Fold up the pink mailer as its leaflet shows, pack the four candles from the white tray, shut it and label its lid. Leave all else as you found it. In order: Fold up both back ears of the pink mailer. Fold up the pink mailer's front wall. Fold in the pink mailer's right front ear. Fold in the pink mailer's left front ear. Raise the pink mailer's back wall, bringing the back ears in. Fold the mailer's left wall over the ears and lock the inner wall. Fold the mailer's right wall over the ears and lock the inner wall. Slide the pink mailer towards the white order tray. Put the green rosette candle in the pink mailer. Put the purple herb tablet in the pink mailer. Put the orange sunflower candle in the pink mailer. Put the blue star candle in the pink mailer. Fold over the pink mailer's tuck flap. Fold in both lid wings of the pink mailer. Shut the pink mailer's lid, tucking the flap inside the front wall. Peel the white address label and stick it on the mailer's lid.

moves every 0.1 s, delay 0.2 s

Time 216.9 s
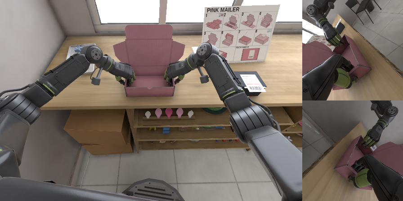C553 R528629375499597524400500498010t515536624i521561625m503561626r488561621l471559610e570589296 L471630374500597524400500498010t515467624i521442626m504442626r487442622l472443610e406584302 E508553

Ri500508500m501510499r500507500l501509499 Lt500508500i500489500m500489500r500488499l499487499
Rm500504499l501503500 Li500496500r500495500l500495499
Lt500501500m500498500
Rm500499500 Li500501500
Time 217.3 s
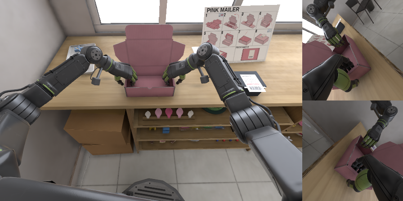C553 R528629375499597524400500498034t515523624i521572625m504572625r488571622l472573609e570589296 L471630374500597524400500498034t515478624i521428625m504429626r487428621l472426609e406584302 E508553

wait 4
R501499499
hold
R500490499 L501491499
R500476498 L501476499
R502468496499502501500 L499467496500498499500
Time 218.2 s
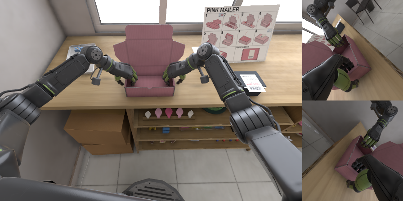C553 R528628375499597524400500498034t515523624i521572625m504571625r488571622l472574609e570588296 L471629374500597524400500498035t515478624i521429625m504428625r487428622l473426609e406583302 E508553

R505469492498505502500 L497468492498495498500
R508473488496509503500 L495473488496491497500
R510478483494513505500 L493478483495487495500
R512482479493517507500 L490482479494483493500
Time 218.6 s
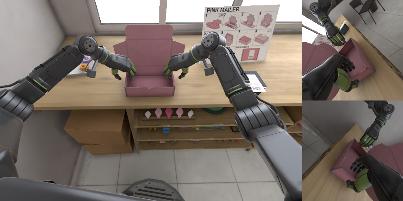C553 R530615372498598521400497506034t515523624i521572625m504571625r488571622l472574609e574588295 L470616371501598521401503490035t515478624i521429625m504428625r487428622l473426609e402579302 E508553

R513486475492519508500 L488485475493481492500
R514487474492520508500 L488486474492480492500e473491476
R515487474492521508500 L487487474492479492500
R512489480493516507500 L490490479493484493500
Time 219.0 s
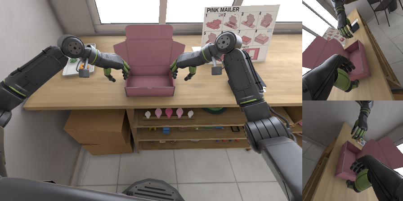C553 R535609362492599512407489534034t515523624i521572625m504571625r488571622l472574609e583595288 L465609361507599512408511462035t515478624i521429625m504428625r487428622l473426609e390576292 E508553

R506495490
L500498498
R500500501499500500500 L501499500500500500500
R500499500
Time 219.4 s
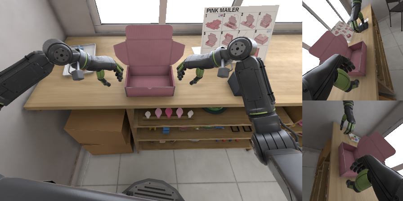C553 R538606357488599507413486548034t515523624i521572625m504571625r488571622l472574609e586598284 L462607356512599507415514449035t515478624i521429625m504428625r487428622l473426609e385574287 E508553

hold
hold
R501499498
R502499498 L502499499
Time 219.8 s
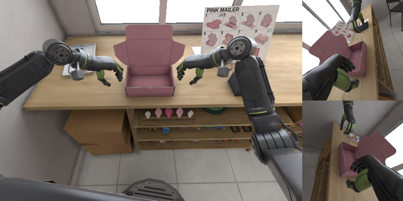C553 R538606357488599506413486548034t515523624i521572625m504571625r488571622l472574609e586598284 L462607355512599507415514449035t515478624i521429625m504428625r487428622l473426609e385574286 E508553

hold
R501499499
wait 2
Lt500501500i500498500
Lt500508502i501490502m500495501r500506498l500501500
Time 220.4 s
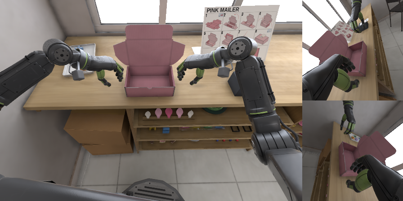C553 R538606357488599506413486548034t515523624i521572625m504571625r488571622l472574609e586598284 L462607355512599507415514449035t515478624i521429625m504428625r487428622l473426609e385574287 E508553

Lt500520502i502478502m501483502r501519486l503515496
Lt500527500i502474500m502473501r502530467l506531480
Lt500525497i502477497m502472499r503525454l506532462
Lr501511462l502518460
Lr501501479l501504475
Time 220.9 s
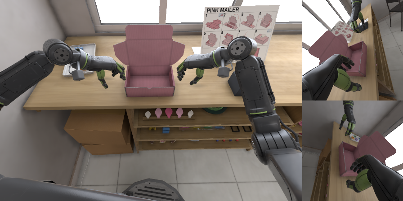C553 R538606357488599506413486548034t515523624i521572625m504571625r488571622l472574609e586598284 L462607355512599507415514449082t515502626i523403627m505407627r489455597l477451597e385574287 E508553

Lr500498494l500499488
Lr500500498
L503497489499499501500t500489501i500511500m500511499r500500499l500500497
L506494473498498504500
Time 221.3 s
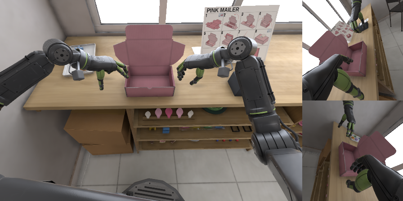C553 R538606357488599506413486548034t515523624i521572625m504571625r488571622l472574609e586598284 L462607355512599507415514449096t515512623i524396625m506394626r490460568l479461562e385574287 E508553

L509492461497498505500t500486501i500511500m500512500r500500499
L510491458497498505500t500497500i500499500m500502500
L510492458497498505500t500492500i500502500m500505500r500500498l501499498
L510493458496498505500t500499500i500501500m500501500r500499500l501500500
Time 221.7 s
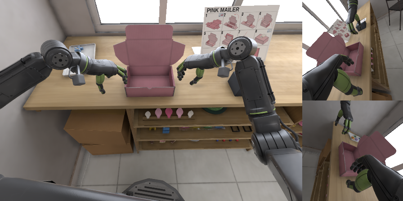C553 R538606357488599506413486548034t515523624i521572625m504571625r488571622l472574609e586598284 L465605343507600504416508446076t515498625i524408625m506407625r490460566l478461560e382571283 E508553

L507494468497498504500t500493500i500504500m500504500r500500499l500500499
L504496485t500499500i500503500m500503500r500500501l500500501
Lt500496500i500502500l500500499
Lt500501500i500499500m501500500l500500501
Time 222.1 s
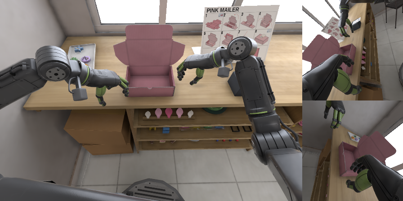C553 R538606357488599506413486548034t515523624i521572625m504571625r488571622l472574609e586598284 L468602328500600501418500443069t515494625i523410626m506410625r490460565l479461559e380569283 E508553

Lt500502500i500501500m500501500
L500499499i500501500
B501500499
B507503495
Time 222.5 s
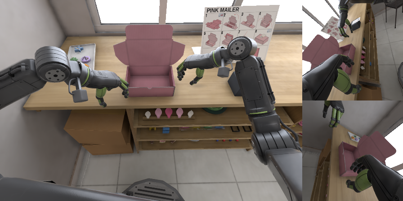C553 R538606357488599506413486548034t515523624i521572625m504571625r488571622l472574609e586598284 L468602328500600500417500444068t515494625i523411626m506411625r490460566l478461560e381569283 E508553

B518507488
B531512480
L500502505499500500500 B541516473
L500502505 B548518468
